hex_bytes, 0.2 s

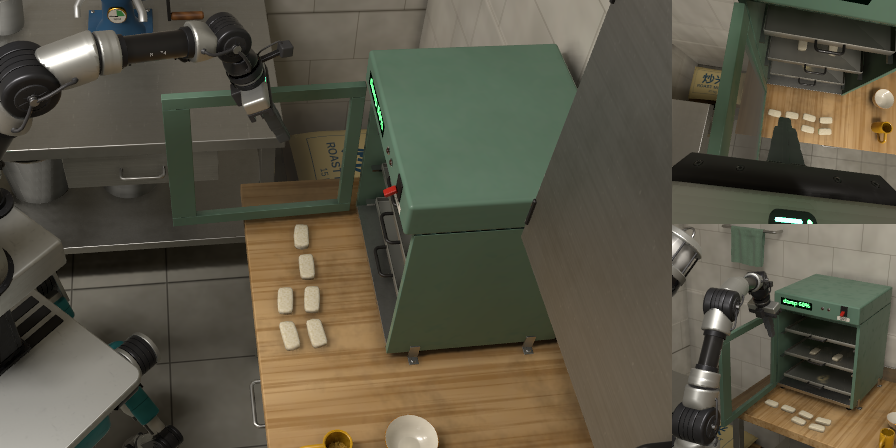R -5 1296 1283, 39 92 6, 14 0 -99, 0. Camera 1500, 6 77 63, 100 -8 0

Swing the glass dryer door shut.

77A6D15F37FB7A37FCFF7
